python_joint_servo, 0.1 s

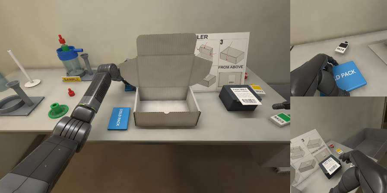R joints 55 73 -26 127 50 -69 110, 538 -303 200, 56 56 -61, 70 -71 0, 96, tips 15 -12 123, 21 106 124, 4 106 125, -13 107 122, -28 104 102. L joints 70 19 -19 48 39 -60 29, 774 250 14, 16 -49 -86, -95 -32 0, 55, tips 15 1 125, 15 -93 126, 6 -43 68, -10 -40 60, -21 -40 54. Torso joints 178. Base. Head 14 31. Camera 167 21 468, 73 21 -65, 24 -97 -4
right.servo_j([0.959, 1.273, -0.452, 2.216, 0.875, -1.209, 1.924])
right.gripper.move(0.096)
right.move_thumb(0.015, -0.012, 0.123)
right.move_index(0.021, 0.106, 0.124)
right.move_middle(0.004, 0.106, 0.125)
right.move_ring(-0.013, 0.107, 0.122)
right.move_little(-0.028, 0.104, 0.102)
left.servo_j([1.230, 0.324, -0.337, 0.839, 0.682, -1.047, 0.498])
left.gripper.move(0.055)
left.move_thumb(0.015, 0.001, 0.125)
left.move_index(0.015, -0.093, 0.126)
left.move_middle(0.006, -0.043, 0.068)
left.move_ring(-0.010, -0.040, 0.060)
left.move_little(-0.021, -0.040, 0.054)
torso.move(0.178)
base.move(0.000, 0.000, 0.000)
head.move(0.243, 0.542)

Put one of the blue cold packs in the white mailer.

left.servo_j([1.235, 0.326, -0.337, 0.846, 0.681, -1.058, 0.503])
left.gripper.move(0.040)
left.move_thumb(0.016, -0.020, 0.126)
left.move_index(0.016, -0.072, 0.126)
left.move_middle(0.006, -0.043, 0.065)
left.move_ring(-0.010, -0.041, 0.057)
left.move_little(-0.021, -0.041, 0.052)
head.move(0.245, 0.542)
